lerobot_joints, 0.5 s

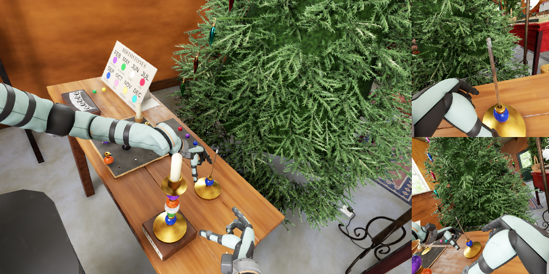R joints 4 40 -9 111 98 -49 43, 432 -175 184, 0 93 -37, 100 0 0, 61, tips 13 -11 103, 13 89 104, 5 36 63. L joints 41 20 -46 82 31 -68 107, 567 28 79, 17 -48 -86, -94 -34 0, 60, tips 13 10 103, 13 -89 104, 5 -36 62. Torso joints 360. Base. Camera 172 -323 662, 56 52 -64, 76 -63 15
{"right_j1.pos": 4.2, "right_j2.pos": 39.6, "right_j3.pos": -8.8, "right_j4.pos": 111.0, "right_j5.pos": 97.7, "right_j6.pos": -48.6, "right_j7.pos": 43.5, "right_grip.pos": 75, "right_thumb_x.pos": 12.8, "right_thumb_y.pos": -10.6, "right_thumb_z.pos": 103.2, "right_index_x.pos": 13.0, "right_index_y.pos": 88.8, "right_index_z.pos": 103.9, "right_middle_x.pos": 4.8, "right_middle_y.pos": 36.2, "right_middle_z.pos": 63.1, "left_j1.pos": 41.5, "left_j2.pos": 20.2, "left_j3.pos": -45.9, "left_j4.pos": 81.7, "left_j5.pos": 30.6, "left_j6.pos": -68.0, "left_j7.pos": 107.0, "left_grip.pos": 74, "left_thumb_x.pos": 13.4, "left_thumb_y.pos": 10.0, "left_thumb_z.pos": 103.4, "left_index_x.pos": 12.7, "left_index_y.pos": -88.5, "left_index_z.pos": 104.0, "left_middle_x.pos": 5.4, "left_middle_y.pos": -36.5, "left_middle_z.pos": 62.1, "t1.pos": 360.1, "forward.pos": 0.0, "left.pos": 0.0, "turn_left.pos": 0.0}

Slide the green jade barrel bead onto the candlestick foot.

{"right_j1.pos": 4.2, "right_j2.pos": 39.6, "right_j3.pos": -8.8, "right_j4.pos": 111.1, "right_j5.pos": 97.6, "right_j6.pos": -48.5, "right_j7.pos": 43.6, "right_grip.pos": 75, "right_thumb_x.pos": 12.6, "right_thumb_y.pos": -10.3, "right_thumb_z.pos": 103.3, "right_index_x.pos": 13.6, "right_index_y.pos": 89.0, "right_index_z.pos": 104.2, "right_middle_x.pos": 4.8, "right_middle_y.pos": 36.2, "right_middle_z.pos": 62.9, "left_j1.pos": 38.3, "left_j2.pos": 24.9, "left_j3.pos": -44.0, "left_j4.pos": 88.4, "left_j5.pos": 32.7, "left_j6.pos": -69.7, "left_j7.pos": 106.4, "left_grip.pos": 47, "left_thumb_x.pos": 12.6, "left_thumb_y.pos": -4.0, "left_thumb_z.pos": 104.3, "left_index_x.pos": 12.8, "left_index_y.pos": -70.1, "left_index_z.pos": 105.3, "left_middle_x.pos": 5.5, "left_middle_y.pos": -36.5, "left_middle_z.pos": 62.2, "t1.pos": 360.1, "forward.pos": 0.1, "left.pos": -0.1, "turn_left.pos": 0.0}
